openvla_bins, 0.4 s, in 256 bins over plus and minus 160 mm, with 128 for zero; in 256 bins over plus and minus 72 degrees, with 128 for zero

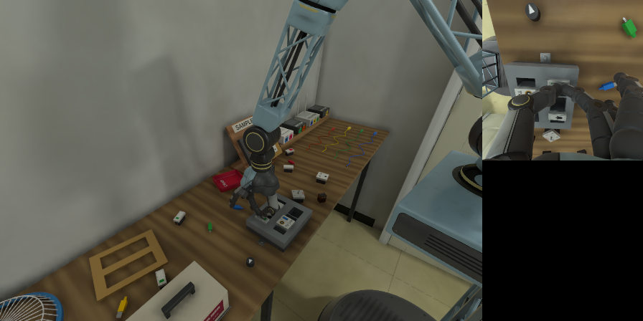R 64 170 775, 2 85 52, -76 -33 57, 0, tips 0 -12 174, 30 100 173, 0 6 177, -30 99 174. Camera 1431, -2 -85 -53

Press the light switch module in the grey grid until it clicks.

103 101 114 128 139 135 16 128 119 130 128 145 116 128 143 131 128 144 117
